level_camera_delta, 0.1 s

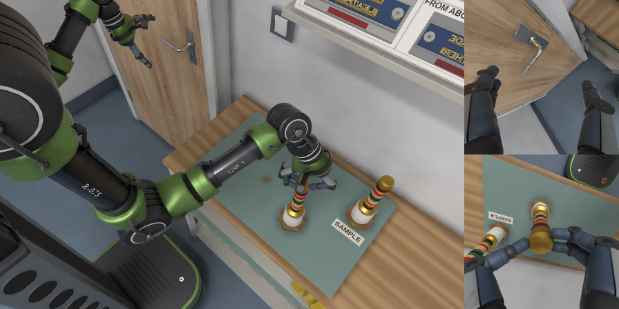R 168 739 393, -1 100 1, -93 -1 35, 27, tips 0 -24 127, 12 20 130, -12 20 130. L -283 658 883, 37 76 54, -3 59 -81, 126, tips 0 75 145, 12 -74 147, -12 -74 147. Base. Camera 1775, -2 83 56, 100 2 0

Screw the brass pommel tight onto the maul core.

R502500500499572499485t500514493i500489495m500487495 L500500500 B500500500
